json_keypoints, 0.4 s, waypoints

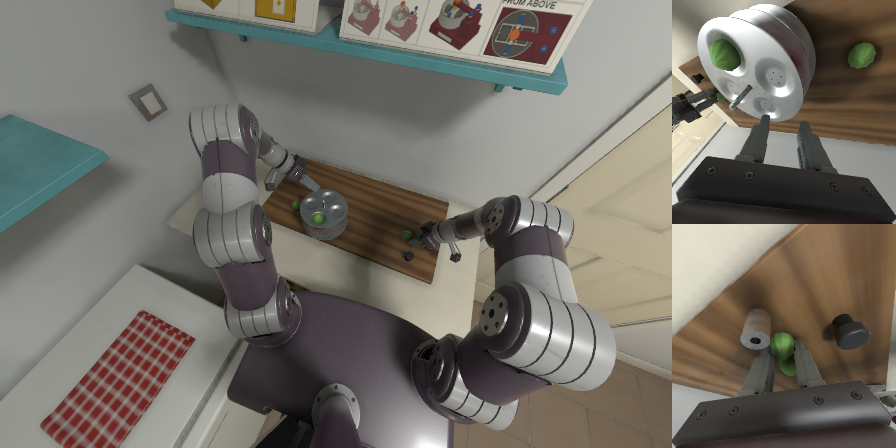R 479 -142 39, 21 35 -91, -87 50 -1, 30. L 502 266 179, 25 -52 -82, 62 74 -28, 40. Base. Head 18 57. Camera 9 22 770, 51 16 -84, 30 -95 0
{"right": {"points": [453.6, -184.3, 148.2, 501.0, -155.0, 39.0, 457.5, -129.9, 38.4]}, "left": {"points": [471.7, 328.0, 277.1, 520.3, 288.0, 170.7, 483.5, 244.0, 187.1]}, "base": [0.0, 0.0, 0.000], "head": [0.307, 1.000]}

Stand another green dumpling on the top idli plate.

{"right": {"points": [453.8, -184.1, 151.0, 500.8, -154.7, 41.8, 458.0, -129.9, 41.3]}, "left": {"points": [474.1, 328.3, 277.9, 522.6, 288.9, 171.2, 486.0, 244.7, 187.5]}, "base": [0.1, 0.0, 0.000]}
